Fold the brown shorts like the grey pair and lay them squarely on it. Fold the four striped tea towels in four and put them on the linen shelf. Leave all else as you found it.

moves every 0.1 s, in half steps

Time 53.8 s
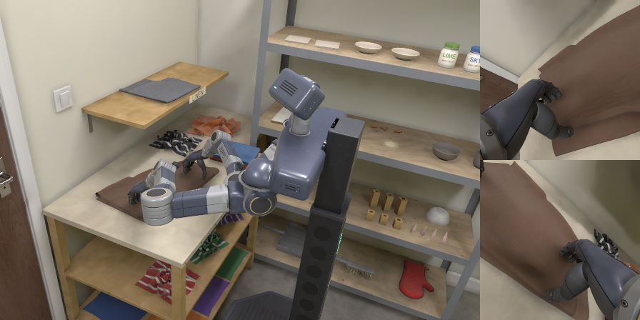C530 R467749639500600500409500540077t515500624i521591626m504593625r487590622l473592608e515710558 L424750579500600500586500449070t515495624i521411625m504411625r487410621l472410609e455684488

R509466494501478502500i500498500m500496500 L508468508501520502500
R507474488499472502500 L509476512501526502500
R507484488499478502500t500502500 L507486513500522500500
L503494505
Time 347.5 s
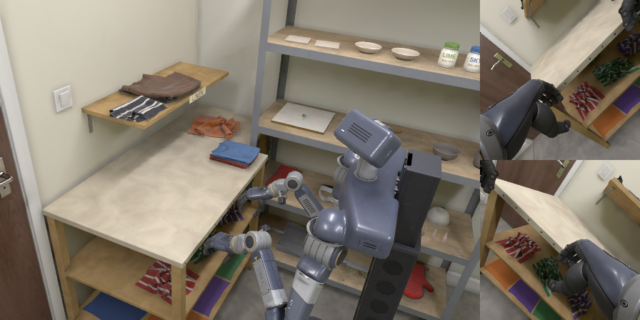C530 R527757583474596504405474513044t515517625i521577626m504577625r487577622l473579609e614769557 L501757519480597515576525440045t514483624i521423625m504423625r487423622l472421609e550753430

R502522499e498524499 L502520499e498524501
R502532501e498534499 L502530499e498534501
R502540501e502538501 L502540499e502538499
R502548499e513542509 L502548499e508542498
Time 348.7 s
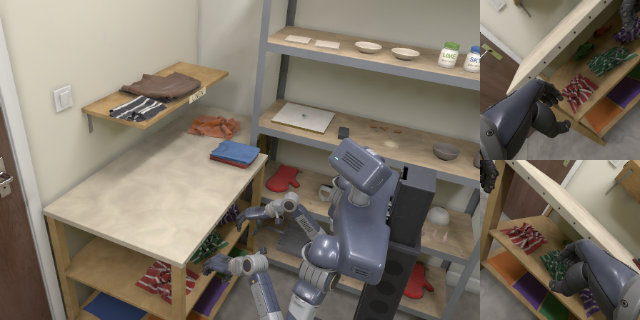C530 R527783583474596503404474513044t515517625i521577626m504577625r487577622l473579609e617794559 L501783519480597515576525440045t514483624i521423625m504423625r487423622l472421609e551778430

R502540501e498540499 L502540499e500540500
R502538499e498540499 L500540500e498540501
R502540499e500540500 L500540500e500540500
R502540499e501540502 L502540501e500540500
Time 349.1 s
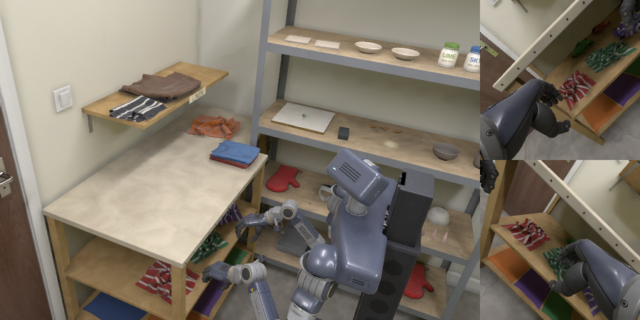C530 R528792583474596504404474513044t515517625i521577626m504577625r487577622l473579609e617803559 L501792519480597515576525440045t514483624i521423625m504423625r487423622l472421609e552787430

R500540500e498540501 L502538501e500540500
R501538502e498540499 L502536499e498540501
R502538499e498540499 L502538499e500540500
R502536499e498540499 L502538499e498540501
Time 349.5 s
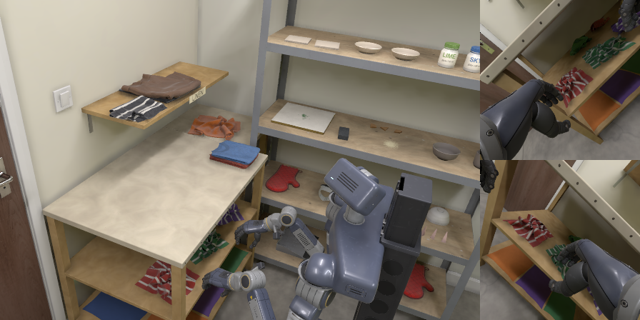C530 R527801583474596504404474513044t515517625i521577626m504577625r487577622l473579609e617812559 L501801519480597515576525440045t514483624i521423625m504423625r487423622l472421609e552796430

R502536499e497540497 L502538499e498540501
R502538501e498540499 L502538499e498540501
R502536499e492540494 L500534500e494540502
R502528501e480538487 L500526500e488536501
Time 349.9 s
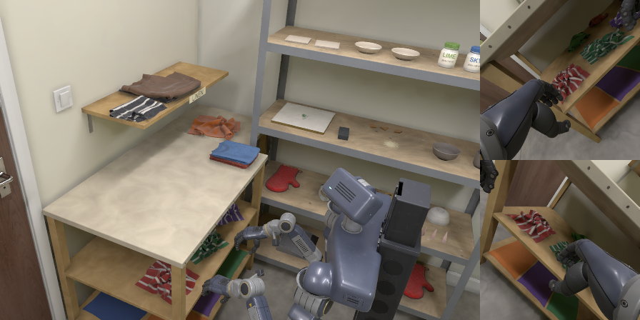C530 R528809583474596504404474513044t515517625i521577626m504577625r487577622l473579609e616821558 L501810519480597515576525440045t514483624i521423625m504423625r487423622l472421609e551805430

R500516500e485524490 L502516501e492522500
Re495508497 L502506499e498508501
hold
hold
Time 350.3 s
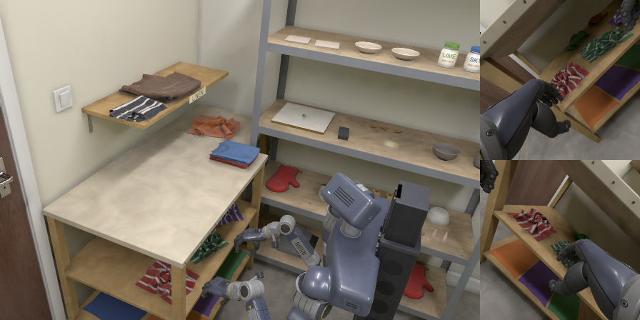C530 R528811583474596504405473513044t515517625i521577626m504577625r487577622l473579609e614824557 L501812519480597515576525440045t514483624i521423625m504423625r487423622l472421609e550808430

hold
B500497500
B500489500
B500478500
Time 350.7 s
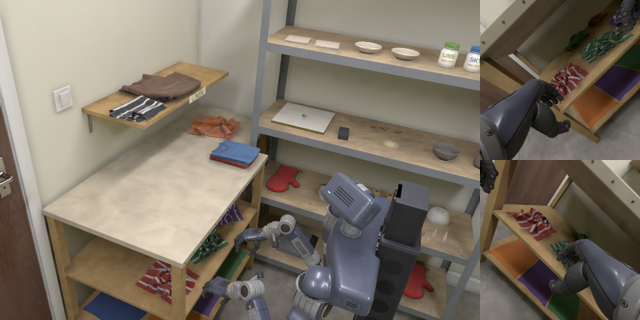C530 R528811585474596504404474513044t515517625i521577626m504577625r487577622l473579609e615824559 L502812520480597516576526440045t514483624i521423625m504423625r487423622l472421609e551808432

R503502503 B501466500
B501455501
B501447501
B501442500
